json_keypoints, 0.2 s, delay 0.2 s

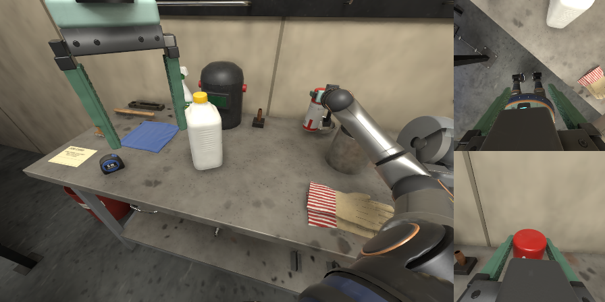R 511 -714 1119, 67 -69 -27, -72 -69 0, 65. L 344 -50 1258, 0 0 -100, 0 -100 0, 80. Camera 114 -43 1390, 66 -38 -65, -50 -87 0
{"right": {"points": [431.3, -630.7, 1151.9, 541.8, -684.7, 1119.2, 480.8, -743.4, 1119.6]}, "left": {"points": [344.3, -49.9, 1378.4, 344.3, -99.8, 1258.4, 344.3, 0.2, 1258.4]}}

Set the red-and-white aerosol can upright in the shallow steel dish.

{"right": {"points": [455.4, -686.8, 1155.4, 553.0, -758.9, 1122.7, 492.3, -802.5, 1123.0]}, "left": {"points": [344.0, -49.5, 1378.6, 344.0, -99.5, 1258.7, 344.0, 0.5, 1258.6]}}
